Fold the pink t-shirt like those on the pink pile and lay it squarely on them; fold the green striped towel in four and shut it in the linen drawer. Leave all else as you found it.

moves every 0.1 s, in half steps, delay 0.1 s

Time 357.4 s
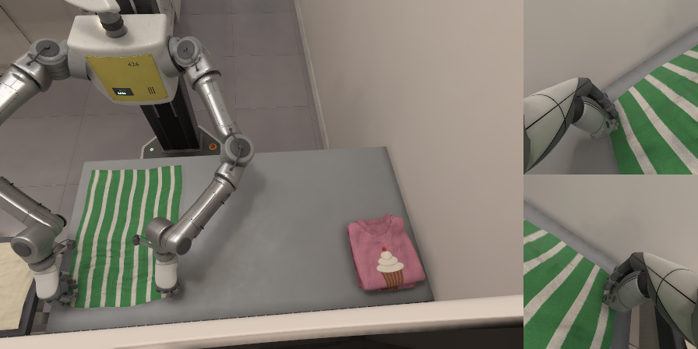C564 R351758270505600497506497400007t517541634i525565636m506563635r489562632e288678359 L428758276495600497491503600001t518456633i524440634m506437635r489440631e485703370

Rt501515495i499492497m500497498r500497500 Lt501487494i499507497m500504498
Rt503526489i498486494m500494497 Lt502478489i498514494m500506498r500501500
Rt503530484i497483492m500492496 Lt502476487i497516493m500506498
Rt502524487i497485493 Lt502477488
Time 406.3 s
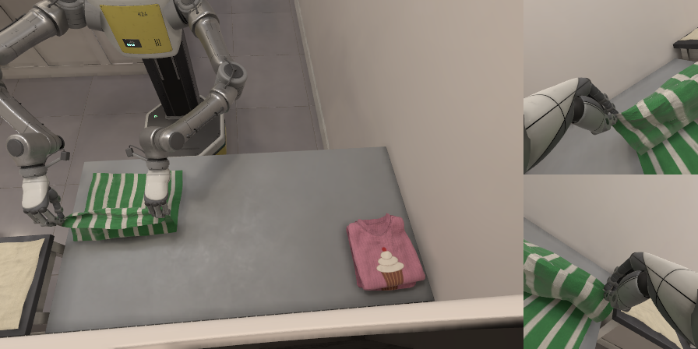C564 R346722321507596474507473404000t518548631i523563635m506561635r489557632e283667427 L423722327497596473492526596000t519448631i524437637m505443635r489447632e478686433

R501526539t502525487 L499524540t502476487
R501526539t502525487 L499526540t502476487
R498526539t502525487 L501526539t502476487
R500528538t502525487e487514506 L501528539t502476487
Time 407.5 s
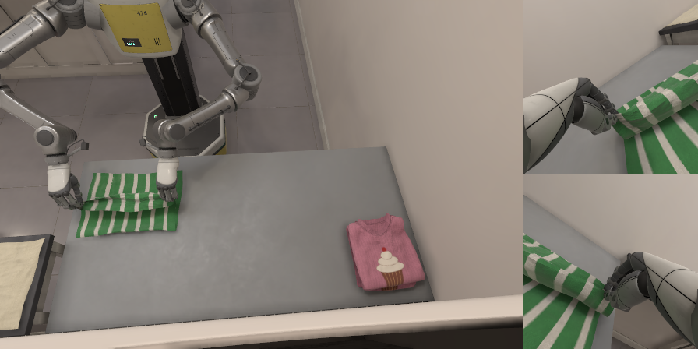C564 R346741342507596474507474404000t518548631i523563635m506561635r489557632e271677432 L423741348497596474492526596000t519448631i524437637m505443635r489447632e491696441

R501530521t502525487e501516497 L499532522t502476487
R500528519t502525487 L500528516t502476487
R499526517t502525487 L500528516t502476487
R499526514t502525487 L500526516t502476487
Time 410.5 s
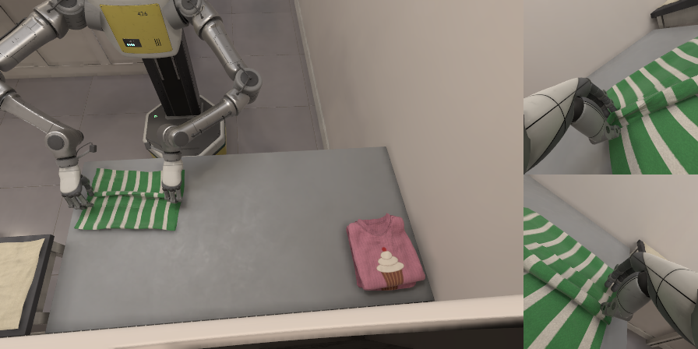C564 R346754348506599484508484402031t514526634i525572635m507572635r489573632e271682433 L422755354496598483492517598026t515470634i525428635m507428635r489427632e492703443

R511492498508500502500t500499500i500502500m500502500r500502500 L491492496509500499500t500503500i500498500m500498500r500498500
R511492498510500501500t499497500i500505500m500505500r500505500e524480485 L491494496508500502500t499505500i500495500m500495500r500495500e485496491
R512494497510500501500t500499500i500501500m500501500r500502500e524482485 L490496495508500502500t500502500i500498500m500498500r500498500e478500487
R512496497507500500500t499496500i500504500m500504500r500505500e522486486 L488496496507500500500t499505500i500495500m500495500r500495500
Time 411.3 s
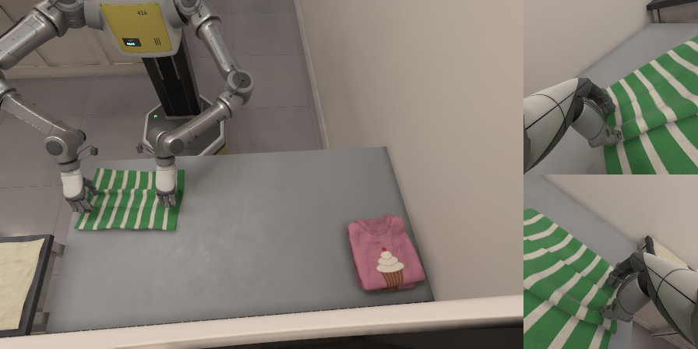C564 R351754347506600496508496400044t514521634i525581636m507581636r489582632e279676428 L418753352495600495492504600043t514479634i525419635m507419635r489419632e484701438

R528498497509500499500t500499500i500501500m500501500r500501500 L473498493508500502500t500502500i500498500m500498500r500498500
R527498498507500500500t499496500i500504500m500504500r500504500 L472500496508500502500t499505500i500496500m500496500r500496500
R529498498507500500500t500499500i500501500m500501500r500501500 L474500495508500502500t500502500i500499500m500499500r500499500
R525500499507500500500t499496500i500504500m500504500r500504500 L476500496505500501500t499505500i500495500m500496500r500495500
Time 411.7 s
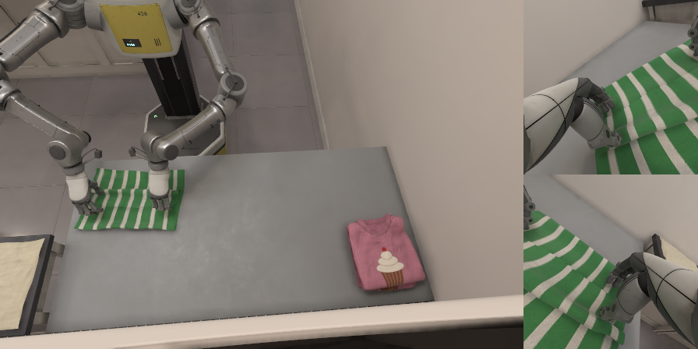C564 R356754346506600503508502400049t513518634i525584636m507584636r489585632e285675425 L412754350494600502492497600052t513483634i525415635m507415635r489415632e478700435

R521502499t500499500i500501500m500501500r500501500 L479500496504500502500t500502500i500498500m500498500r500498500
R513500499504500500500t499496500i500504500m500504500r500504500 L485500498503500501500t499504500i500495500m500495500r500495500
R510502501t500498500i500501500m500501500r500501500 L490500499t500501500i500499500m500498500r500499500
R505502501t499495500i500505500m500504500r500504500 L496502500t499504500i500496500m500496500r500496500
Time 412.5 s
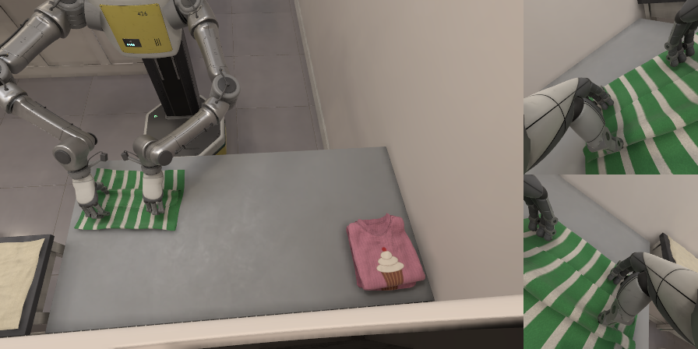C564 R361755345506600507508507401069t512508634i525594636m507594636r489594632e290676423 L407755349493600506492493599070t512492634i525406635m507406635r488405632e472700433

R501504502 L501506502
hold
Lt500499500
hold
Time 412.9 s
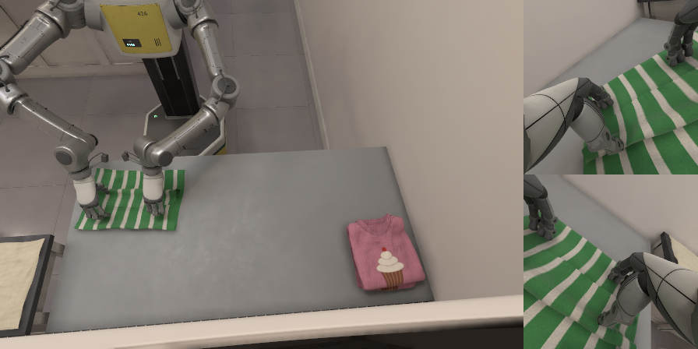C564 R361756345506600507508507401072t511507634i525595636m507595636r489595632e290677423 L407756349493600506492493599072t511493634i525405635m507405635r488405632e472701433

hold
R499498510 L501498509
R499498517 L500498516
R498498520e498494501 L500498519
R498498520e500494500 L500498519
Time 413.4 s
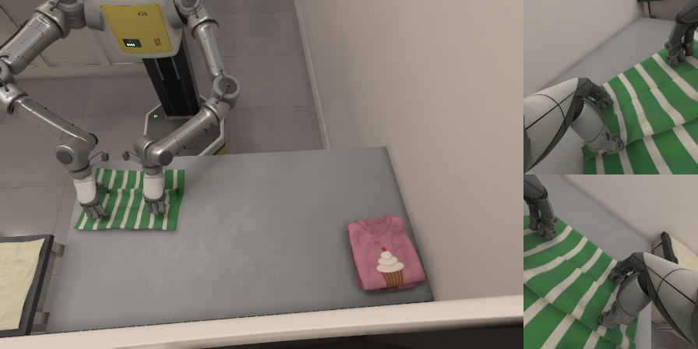C564 R361756347506600507508507401072t511507634i525595636m507595636r489595632e289677423 L407757350493600506492493599072t511493634i525405635m507405635r488405632e473701433

R499498522e498498501 L499498522
R500498523t500500499e490506503 L499496522
R498500524e490506503 L497498523
R498498524t500500499 L499496522
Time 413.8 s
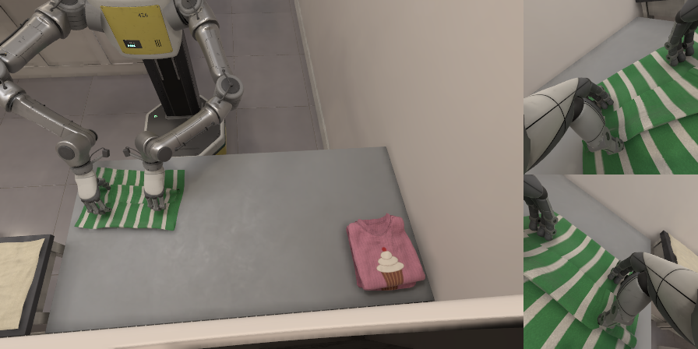C564 R361757351506600507508507401071t511507634i525595636m507595636r489595632e287676424 L407757354493600506492493599072t511493634i525405635m507405635r488405632e475702434

R498502527 L499502526
R499500526 L500498523
R498498524t500500501 L500498523
R498498524 L500498523
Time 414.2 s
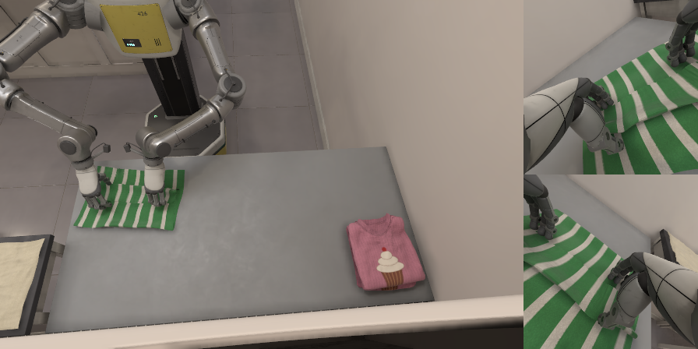C564 R360757355506600507508507401071t512507633i525595636m507595636r489595632e284676426 L406757358493600506492494599072t511493634i525405635m507405635r488405632e478702435

R498496524 L498498524
R498498524 L499498522
R498500524 L499498522
R499500522 L500498519
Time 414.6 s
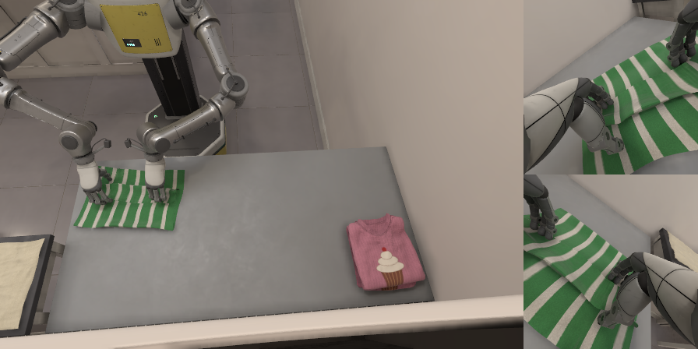C564 R360756360506600507508507401071t511507634i525595636m507595636r489595632e281676427 L406757363493600506492494599072t511493634i525405635m507405635r488405632e480702436

R500498519 L500498519
R499498517 L500498516e502510503
L500498512
hold
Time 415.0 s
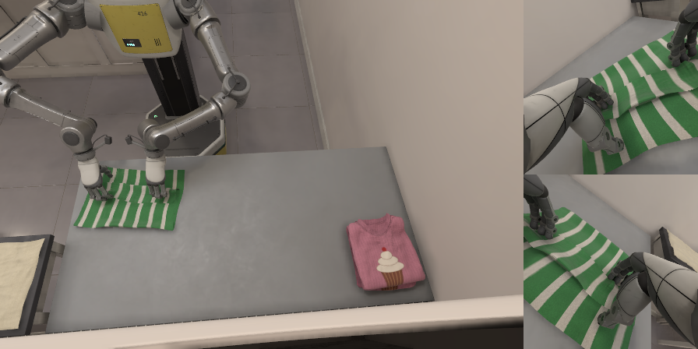C564 R360757364506600507508507401071t511507634i525595636m507595636r489595632e280676428 L406757366493600506492494599072t511493634i525405635m507405635r488405632e481702437

hold
hold
L499496498
L500492493
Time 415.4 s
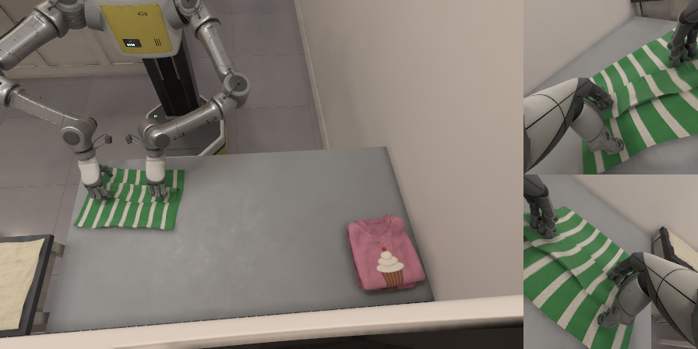C564 R360757364506600507508507401071t511507634i525595636m507595636r489595632e280676428 L406757366493600506492493599072t511493634i525405635m507405635r488405632e482703437

L500490488
L501490486
L501490483
L502492480
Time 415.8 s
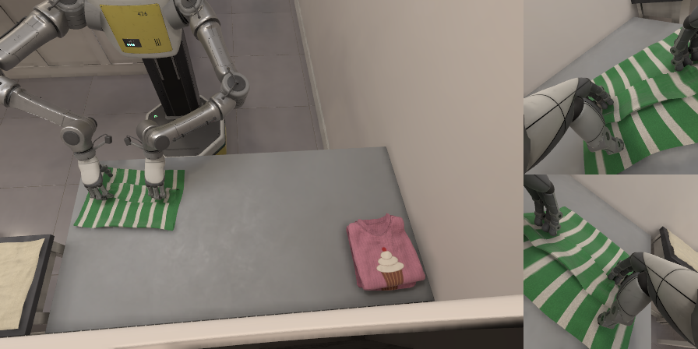C564 R360757364506600507508507401071t511507634i525595636m507595636r489595632e280676428 L406755364493600506492493599072t511493634i525405635m507405635r488405632e480702436

L501496478
L500500477
L500502477
L501500478
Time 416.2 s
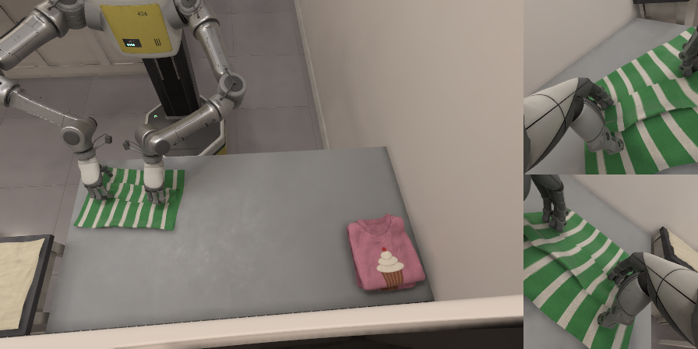C564 R360757364506600507508507401071t511507634i525595636m507595636r489595632e280676428 L406755359493600507492493599072t511493634i525405635m507405635r488405632e478701435

L501500483
L502502487
L500506493
L501508495
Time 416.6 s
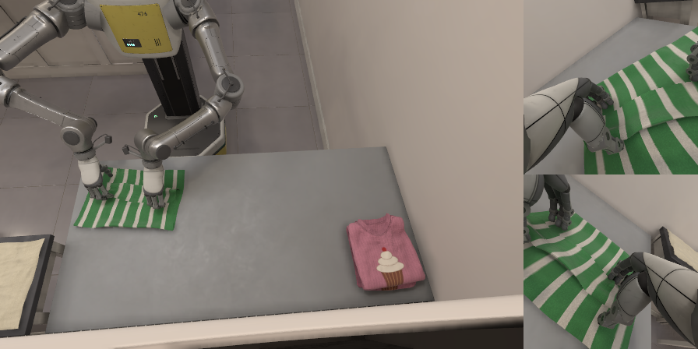C564 R360757364506600507508507401071t511507634i525595636m507595636r489595632e280676428 L406756355493600506492493599072t511493634i525405635m507405635r488405632e475701434

L500506504
L500502512
L500498519
L499498522
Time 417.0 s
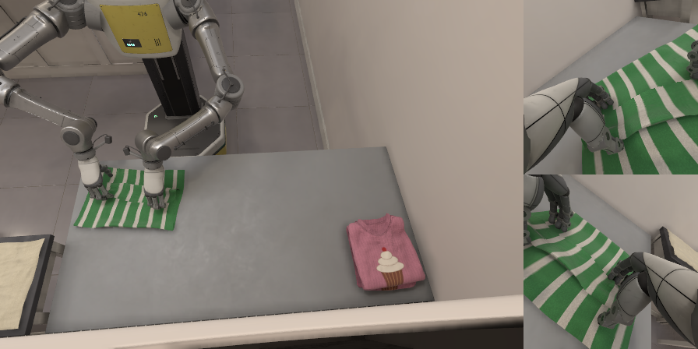C564 R360757364506600507508507401071t511507634i525595636m507595636r489595632e280676428 L406757355493600506492493599072t511493634i525405635m507405635r488405632e475702434

L499498522
L501498521
L501498521
L501498521
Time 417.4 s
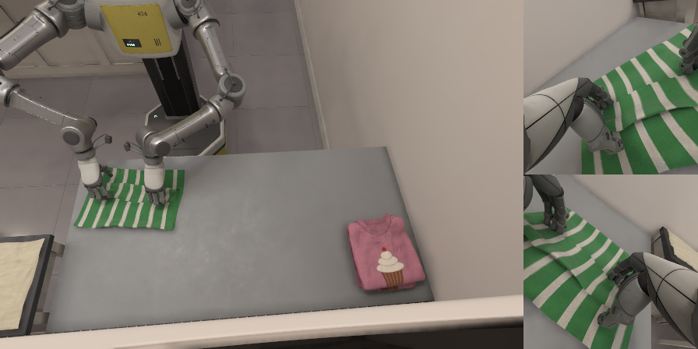C564 R360757364506600507508507401071t511507634i525595636m507595636r489595632e279676428 L406757359493600506492494599072t511493634i525405635m507405635r488405632e478702435

L499498522
R500498504 L500498523
R501498509 L498498524
R498498513 L500498523e505508504
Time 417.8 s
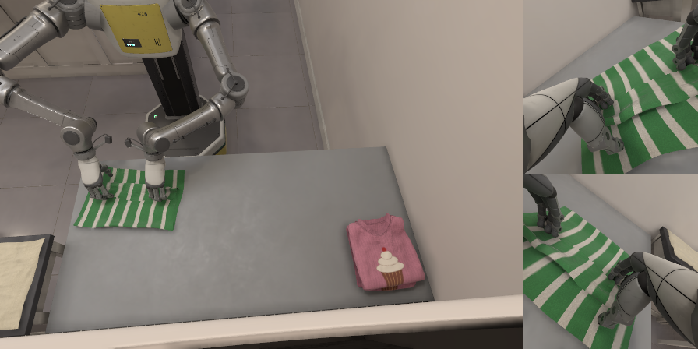C564 R360757364506600507508507401071t511507634i525595636m507595636r489595632e279676428 L406757364493600506492494599072t511493634i525405635m507405635r488405632e480702436

R499498514e500496500 L499498522e502510503
R499498517 L499498522
R499498517 L499498522
R499498517 L500498523
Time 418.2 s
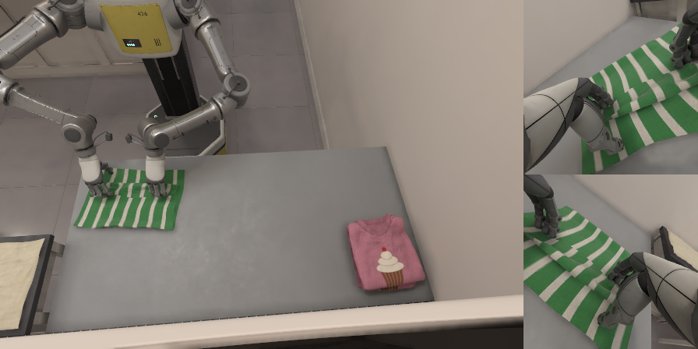C564 R359757367506600507508507401071t511507634i525595636m507595636r489595632e279675428 L406757368493600506492494599072t511493634i525405635m507405635r488405632e482703437

R500498519 L499498522
R500498519 L499498522
R499498517 L499500522
R499498517 L500498519
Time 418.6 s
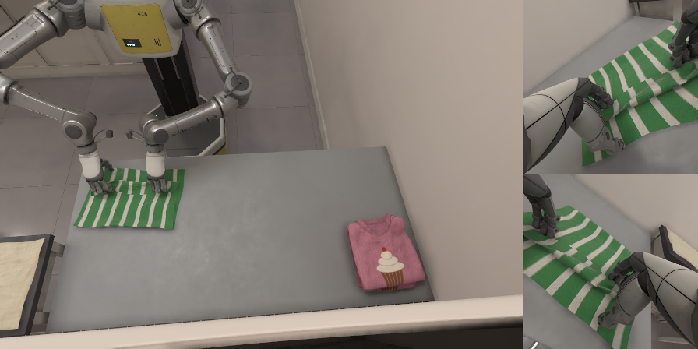C564 R359757370506600507508507401071t511507634i525595636m507595636r489595632e277675429 L405757372493600506492493599072t511493634i525405635m507405635r488405632e483703438

R500498516 L500498519
R499498514 L499498517
L500498512
R500498504
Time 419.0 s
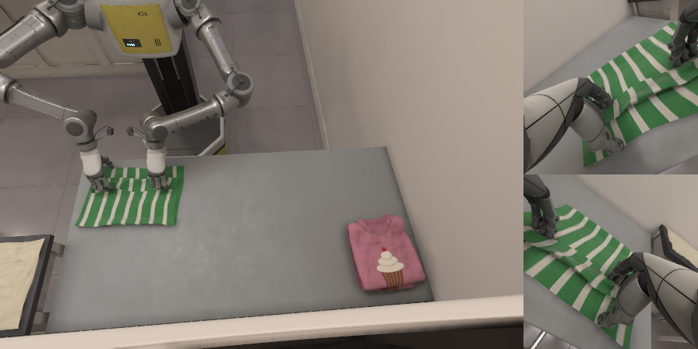C564 R359757373506600507508507401071t511507634i525595636m507595636r489595632e276676430 L405757375493600506492494599072t511493634i525405635m507405635r488405632e485703439

hold
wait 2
R500498507 L500498507
R499498514 L499498514
R497498518 L500500519
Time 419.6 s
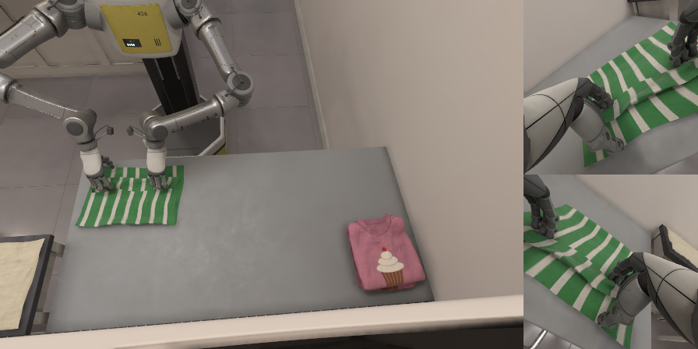C564 R359757374506600507508507401071t511507634i525595636m507595636r489595632e276676430 L405757375493600506492493599072t511493634i525405635m507405635r488405632e485703439

R498498520 L500498519
R498498520 L498498520
R501500521 L499498522
R499500522e498494501 L500500523
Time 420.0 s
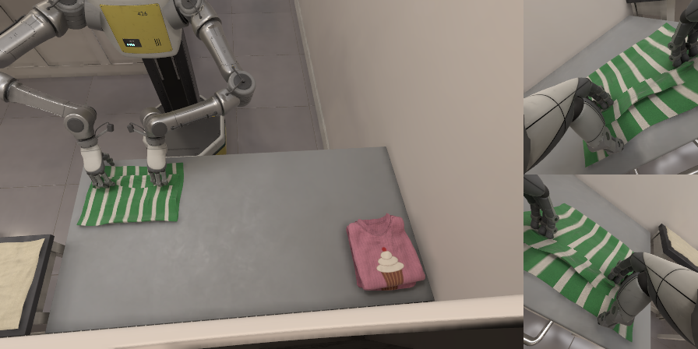C564 R358757377506600507508507401071t511507634i525595636m507595636r489595632e274676431 L405757379493600506492494599072t511493634i525405635m507405635r488405632e486703440

R500498523e498496501 L500498523
R500496523 L500498523
R498498524 L498498524
R496500524 L498500524
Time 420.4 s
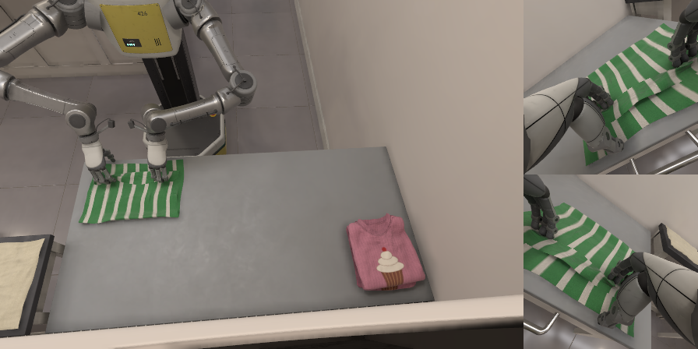C564 R358757381506600507508507401071t511507634i525595636m507595636r489595632e273675432 L405757383493600506492494599072t511493634i525405635m507405635r488405632e487703441

R498500524 L498500524e505508504
R498500524 L499500526e503512505
R498498524 L498498524
R498498524 L500498523
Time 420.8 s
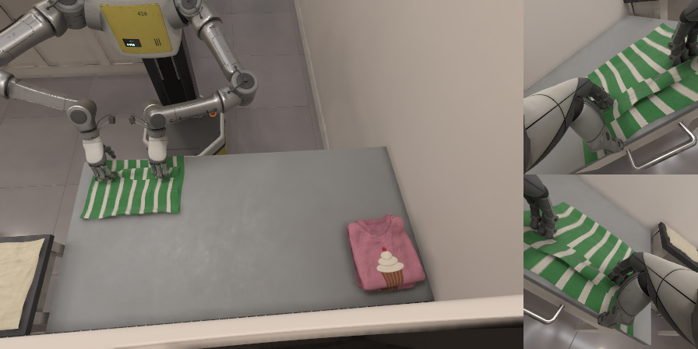C564 R358757386506600507508507401071t511507634i525595636m507595636r489595632e271676433 L405757388493600506492493599072t511493634i525405635m507405635r488405632e489704442

R500500523 L499498522m499501500
R499500522 L499498522
R498498520 L499498522
R498498520 L499498522
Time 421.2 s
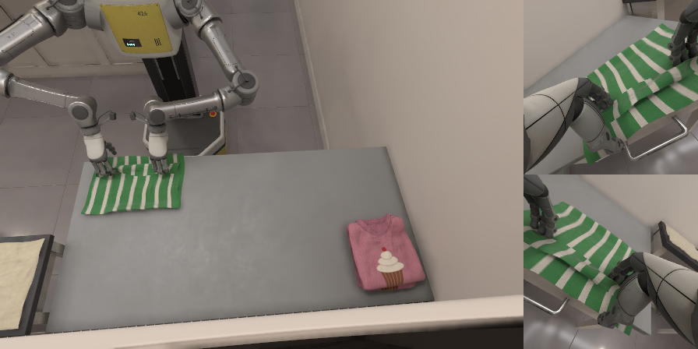C564 R358757390506600507508507401071t511507634i525595636m507595636r489595632e270676434 L404757392493600506492494599072t511493634i525405635m506405635r488405632e489705442

R500498519 L501498521
R500498519 L500500519
R500498516 L499500517
Re503494498
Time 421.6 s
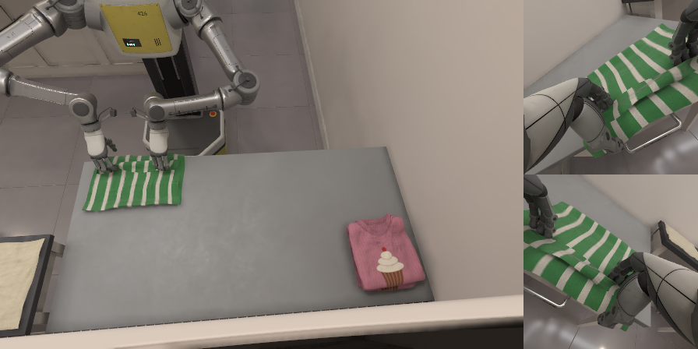C564 R357757394506600507508507401071t511507634i525595636m507595636r489595632e269677434 L404757396493600506492494599072t511493634i525405635m506405635r488405632e490705443

L500498504m501500500
R499498503
hold
hold
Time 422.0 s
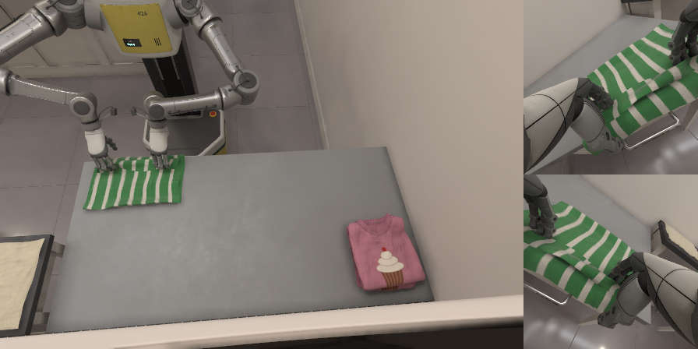C564 R357757395506600507508507401071t511507634i525595636m507595636r489595632e269676434 L404757397493600506492493599072t511493634i525405635m507405635r488405632e490705443

hold
R501498506
R499496510502500499500
R497494514503500501500
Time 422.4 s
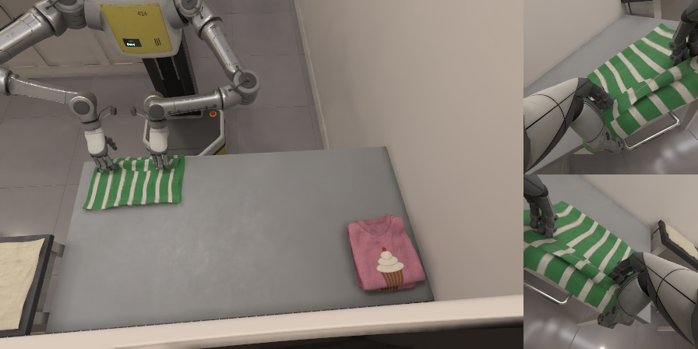C564 R357757395506600507508507401071t511507634i525595636m507595636r489595632e268676434 L404757397493600506492493599072t511493634i525405635m507405635r488405632e490705443

R496492516503500501500
R497492518503500501500
R498492520504500500500
R496490521505500501500
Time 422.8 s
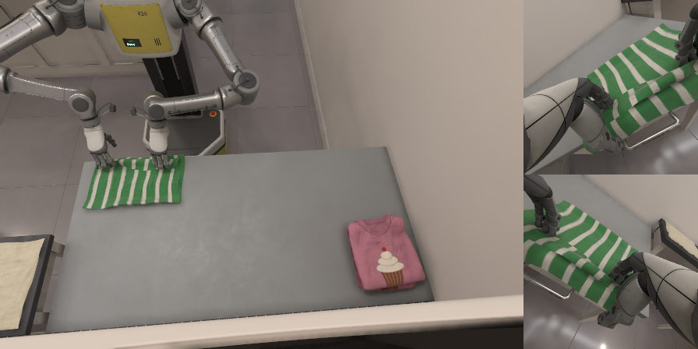C564 R356756398506599510508509401071t511507634i525595636m507595636r489595632e267675435 L404757397493600506492493599072t511493634i525405635m507405635r488405632e490705443

R497488523507500500500
R500490523507500500500
R500490523507500500500
R500492523505500501500
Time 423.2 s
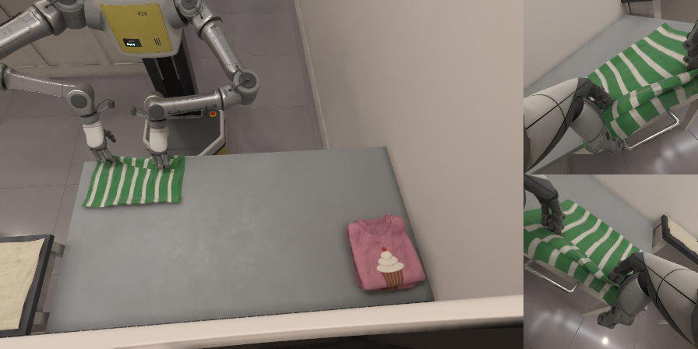C564 R356754403506599514508514401071t511507634i525595636m507595636r489595632e266673436 L404757397493600506492493599072t511493634i525405635m507405635r488405632e490705443

R499494522
R499498522503500501500
R499500522
R499500522503500501500
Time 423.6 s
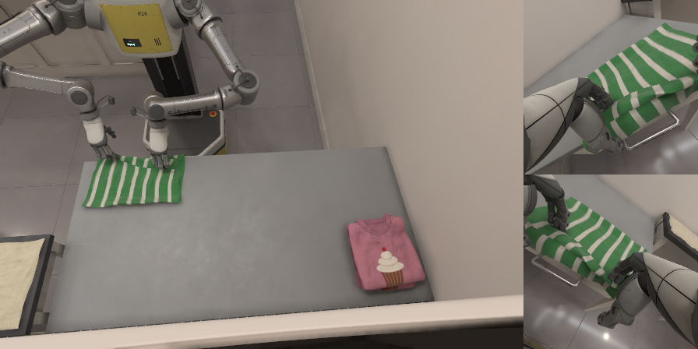C564 R356753407506598517508516402071t511507634i525595636m507595636r489595632e266672437 L404757397493600506492493599072t511493634i525405635m507405635r488405632e490705443

R498502520
R499502517
R499502514
hold
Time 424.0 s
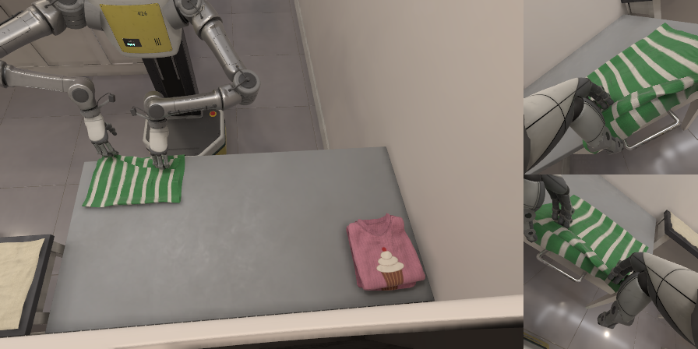C564 R355754411506598517508517402071t511507634i525595636m507595636r489595632e265673437 L404757397493600506492493599072t511493634i525405635m507405635r488405632e490705443

R500500504
hold
hold
R501488497e502484499
R501476490496500500500
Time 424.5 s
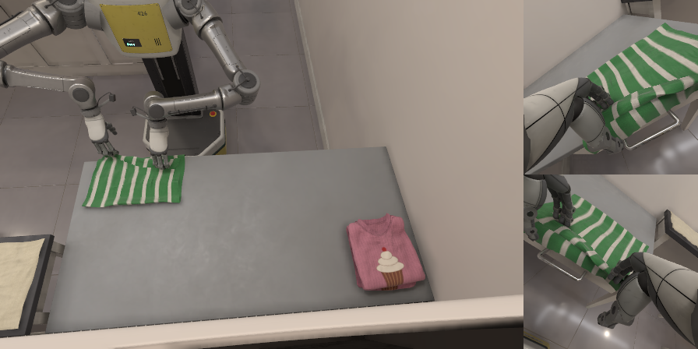C564 R355754411505598518508517402071t511507634i525595636m507595636r489595632e265673437 L404757397493600506492493599072t511493634i525405635m507405635r488405632e490705443

R501468486493500500500
R501470483493500500500
R501478478495500499500
R501486474495500499500
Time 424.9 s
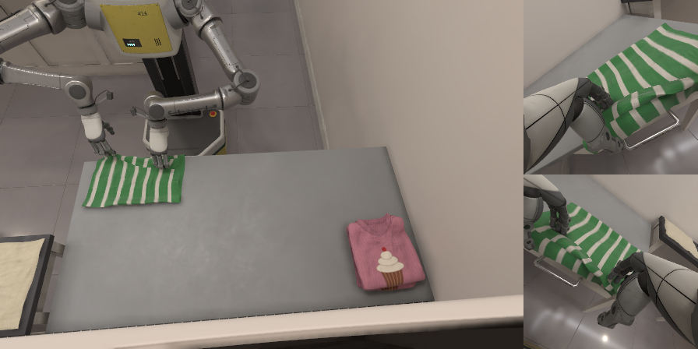C564 R355748408506599514508513401071t511507634i525595636m507595636r489595632e265669438 L404757397493600506492493599072t511493634i525405635m507405635r488405632e490705443

R501492467493500500500
R500496462493500500500
R501500455493500500500
R500500451494500501500e513502490
